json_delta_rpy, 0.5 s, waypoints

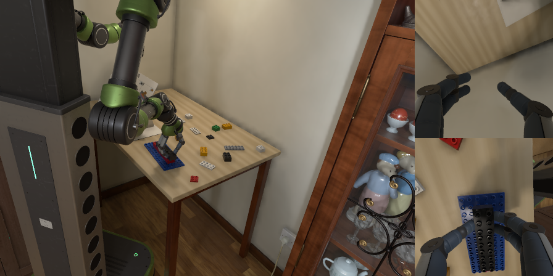R 248 -251 54, -3 1 -100, -75 66 3, 25, tips 0 -21 144, 12 22 146, -12 21 146. L 782 206 280, 37 1 -93, -35 93 -13, 44, tips 0 31 145, 12 -30 147, -12 -30 147. Base. Camera -706 -623 698, 85 20 -48, 28 -95 11

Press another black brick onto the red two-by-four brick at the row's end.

{"right": {"position": {"x": 1.0, "y": 0.3, "z": -7.2}, "grip": 0.08, "thumb": {"thumb_x": 0.0, "thumb_y": 21.4, "thumb_z": -8.3}, "index": {"index_x": 0.0, "index_y": -19.5, "index_z": -7.1}, "middle": {"middle_x": 0.0, "middle_y": -19.6, "middle_z": -7.0}}, "left": {"position": {"x": -0.2, "y": 0.1, "z": 0.1}, "thumb": {"thumb_x": 0.0, "thumb_y": 0.2, "thumb_z": 0.0}, "index": {"index_x": 0.0, "index_y": -0.3, "index_z": 0.1}, "middle": {"middle_x": 0.0, "middle_y": -0.3, "middle_z": 0.1}}, "base": {"forward": -0.1, "left": 0.0, "turn_left": 0.0}}
